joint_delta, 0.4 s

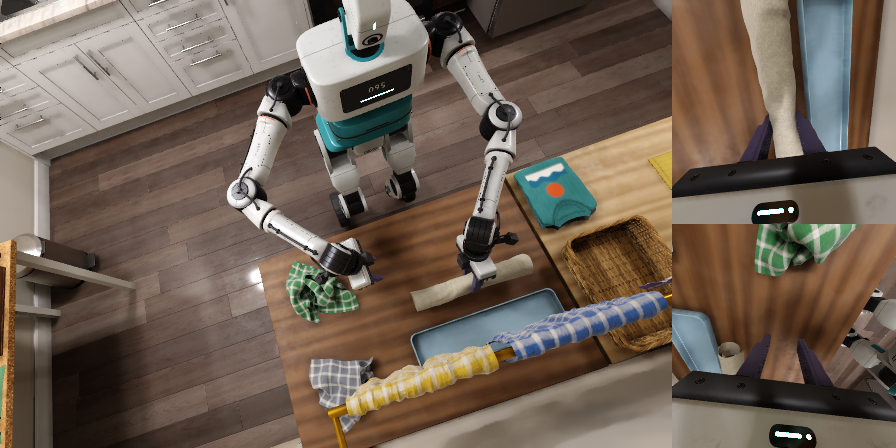R joints 84 41 -82 78 100 -81 -52, 550 -177 921, 1 34 -94, -100 3 0, 50. L joints 85 6 -88 46 75 -74 -50, 679 75 885, 30 -1 -95, 95 -3 30, 40. Torso joints 347. Base. Camera 786 -226 1976, -37 -1 -93, 33 93 -14

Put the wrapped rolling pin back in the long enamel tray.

L501500500501500499501495 B514500500
